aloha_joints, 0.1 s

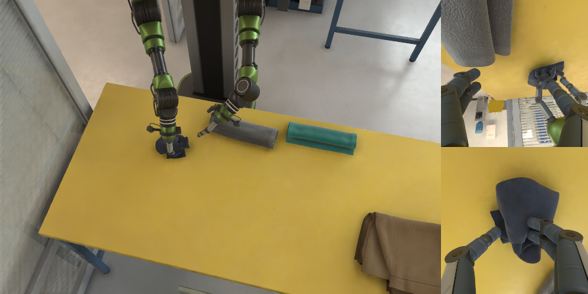R joints -27 21 55 -16 -38 -156, 592 20 843, 1 0 -100, -98 -21 -1, 40, tips 0 -30 145, 12 28 147, -12 27 146. L joints 11 -6 85 60 -51 146, 481 133 877, 4 -63 -78, 98 -12 14, 106, tips 0 62 145, 12 -61 147, -12 -61 147. Torso joints 778. Base. Camera 1323 444 2328, -45 -14 -88, -24 97 -3
[0.185, -0.107, 1.486, 1.042, -0.885, 2.551, 0.84, 0.000, 0.062, 0.145, 0.012, -0.061, 0.147, -0.012, -0.061, 0.147, -0.474, 0.366, 0.966, -0.280, -0.658, -2.716, 0.32, 0.000, -0.030, 0.145, 0.012, 0.028, 0.147, -0.012, 0.027, 0.146, 0.778, 0.000, 0.000, 0.000]

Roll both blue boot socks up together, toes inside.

[0.185, -0.107, 1.486, 1.042, -0.885, 2.551, 0.84, 0.000, 0.063, 0.145, 0.012, -0.061, 0.147, -0.012, -0.061, 0.147, -0.487, 0.313, 1.021, -0.392, -0.572, -2.610, 0.40, 0.000, -0.031, 0.145, 0.012, 0.036, 0.146, -0.012, 0.037, 0.146, 0.778, 0.000, 0.000, 0.000]
